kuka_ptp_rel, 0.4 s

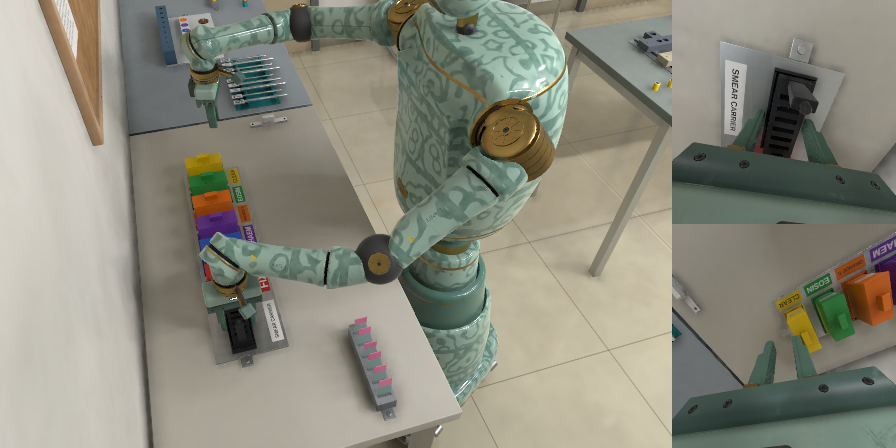R joints 73 50 -62 81 116 -121 83, 535 -360 180, 0 0 -100, 26 97 0, 24. L joints 58 10 -43 52 74 -112 -29, 582 171 31, 0 0 -100, 100 0 0, 53. Torso joints 369. Base. Camera 591 909 1039, -21 -67 -71, -96 29 0

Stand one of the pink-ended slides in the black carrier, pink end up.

R: PTP_REL {A1 0.00, A2 0.05, A3 0.00, A4 0.09, A5 0.02, A6 0.00, A7 0.04}
L: PTP_REL {A1 0.04, A2 1.60, A3 1.32, A4 5.76, A5 4.11, A6 -7.05, A7 5.30}
